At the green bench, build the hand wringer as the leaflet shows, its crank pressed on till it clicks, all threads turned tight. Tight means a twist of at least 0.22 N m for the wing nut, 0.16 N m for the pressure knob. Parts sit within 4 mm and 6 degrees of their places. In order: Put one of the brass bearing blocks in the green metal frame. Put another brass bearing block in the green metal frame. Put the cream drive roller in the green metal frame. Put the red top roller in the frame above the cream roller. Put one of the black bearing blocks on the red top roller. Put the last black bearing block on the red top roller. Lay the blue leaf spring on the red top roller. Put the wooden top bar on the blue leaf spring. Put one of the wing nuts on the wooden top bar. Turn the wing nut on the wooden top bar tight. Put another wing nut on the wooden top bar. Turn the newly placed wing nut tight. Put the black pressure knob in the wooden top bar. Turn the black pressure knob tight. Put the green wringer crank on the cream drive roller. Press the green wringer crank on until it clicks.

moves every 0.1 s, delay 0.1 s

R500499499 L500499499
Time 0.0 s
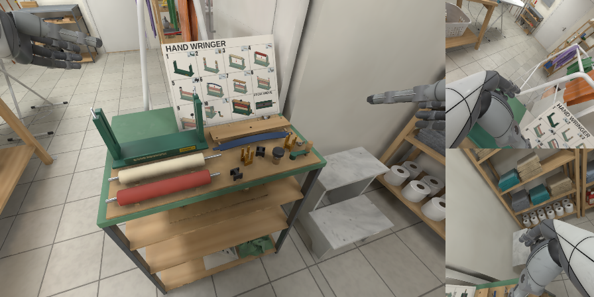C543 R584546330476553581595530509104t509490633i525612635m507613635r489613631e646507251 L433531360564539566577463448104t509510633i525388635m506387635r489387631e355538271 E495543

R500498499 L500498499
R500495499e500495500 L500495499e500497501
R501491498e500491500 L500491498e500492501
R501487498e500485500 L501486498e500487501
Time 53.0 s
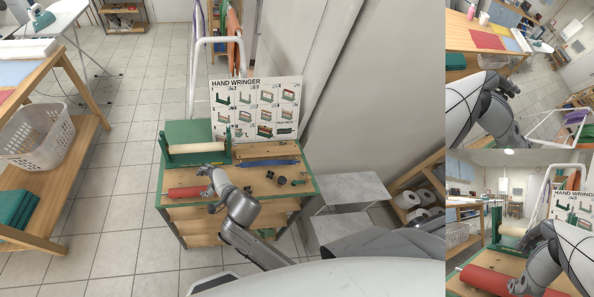C551 R484666339441578522492467594054t513516634i525585635m507586635r489586631e578645244 L407528344548539578586463465104t509510633i525388635m506387635r489387631e351535241 E483552

R501507495501500500500e502499499
Re501500501
hold
hold
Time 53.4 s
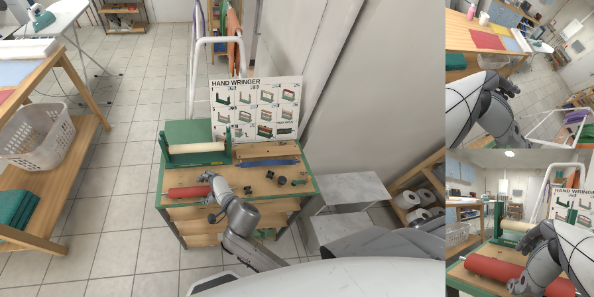C551 R484671336441577523492466594054t513516634i525585635m507586635r489586631e579645241 L407529344548539578586463465104t509510633i525388635m506387635r489387631e351535241 E483552

R500502501
R499507502
R496512504
R495516505
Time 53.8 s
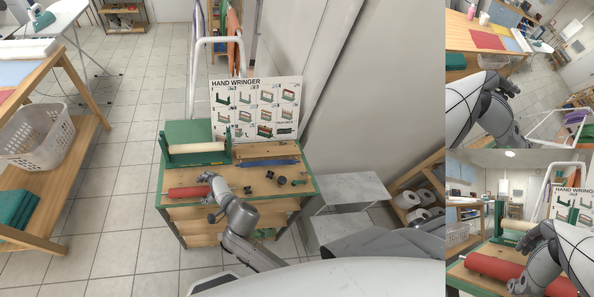C551 R483673337441577523492466594054t513516634i525585635m507586635r489586631e577645241 L407528344548539578586463465104t509510633i525388635m506387635r489387631e351535241 E483552

R495516506
R496514505
R497510503
R498506502
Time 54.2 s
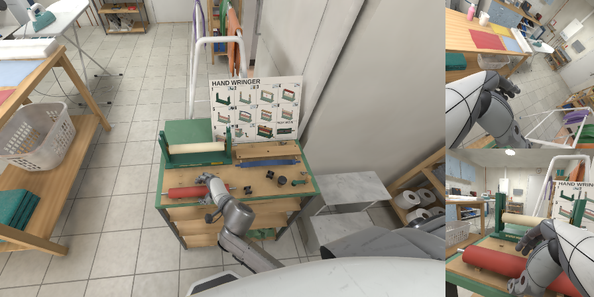C551 R481679339441577523492466594054t513516634i525585635m507586635r489586631e573646241 L407529344548539578586463465104t509510633i525388635m506387635r489387631e351535241 E483552

R500503500
hold
R501501500t500501500i500498500m500498500r500498500
Rt501504500i500495500m500494500r500495500
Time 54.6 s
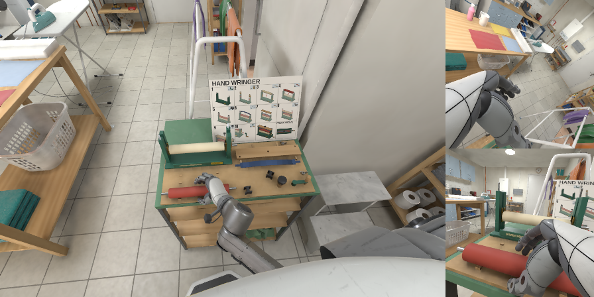C551 R480680340441577523492466594052t513517634i525585635m507586635r489586631e571646241 L407528344548539578586463465104t509510633i525388635m506387635r489387631e351535241 E483552

Rt501508500i500491500m500491500r500492500
Rt502510501i500490500m500490500r500490500
Rt500504500i500497500m500498500r500493500
Rt501519495i499490497m500495498r500495500
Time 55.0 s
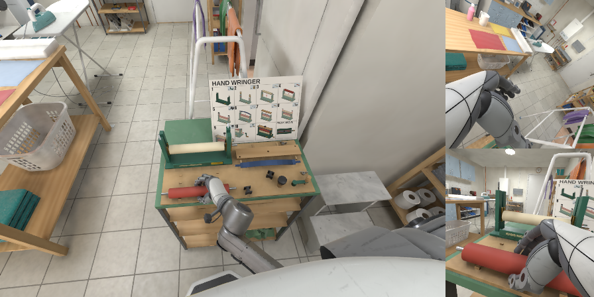C551 R480680340441577523492466594037t514524635i525576636m507577636r489575631e571646241 L407529344548539578586463465104t509510633i525388635m506387635r489387631e351535241 E483552

Rt504537487i498480494m499490496
Rt505545480i497474491m499486495r500493498
Rt505544480m499486495r500492498
Rt505544480i498472490m500483494
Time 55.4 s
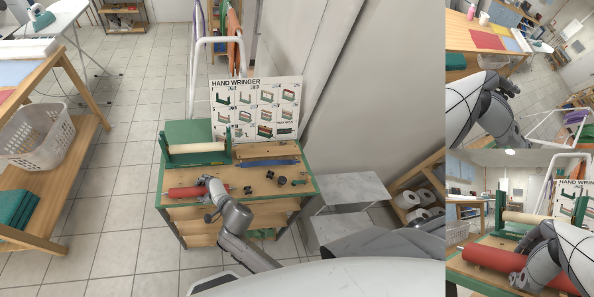C551 R480681340441577523492466594033t515527633i524576635m506577635r489575631e571646241 L407528344548539578586463465104t509510633i525388635m506387635r489387631e351535241 E483552

Rt504542482i498473491m500484495
Rt504539484i498475492m500485495r500493498
Rt503534487i498480494m500488496r500495499
R501498499t502527491i499484496m500491497r500496499
R501495499t501522494i499487497m500492498
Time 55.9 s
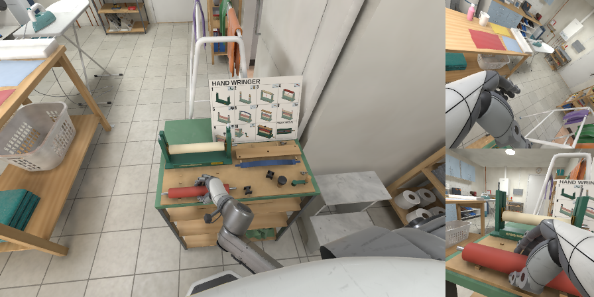C551 R480681340441577523492466594033t515526634i525575635m507576635r489574631e571646241 L407528344548539578586463465104t509510633i525388635m506387635r489387631e351535241 E483552

R501490499t500519495i499489498m500493498r500497499
R501479500t500518495i499490498
R501468502t500518495i499491498m500494498
R501457505t501523494i499489497m500493498e516500525
